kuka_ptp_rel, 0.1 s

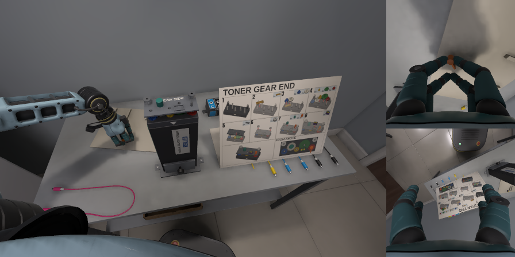R joints 158 49 -116 94 -45 115 135, 363 -249 496, 0 0 -100, 0 100 0, 112, tips 19 -66 131, 19 66 131, -19 66 131, -19 -66 131. L joints 97 80 -122 107 -92 59 56, 419 371 38, 7 -12 -99, 87 50 1, 7, tips 18 11 131, 19 -12 132, -19 -6 130, -19 6 130. Torso joints 622. Base. Camera 125 20 595, 59 15 -79, 25 -97 0

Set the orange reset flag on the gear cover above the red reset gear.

L: PTP_REL {A1 1.73, A2 0.99, A3 1.84, A4 1.64, A5 0.99, A6 3.63, A7 -2.32}
L: GRIP(0.0)
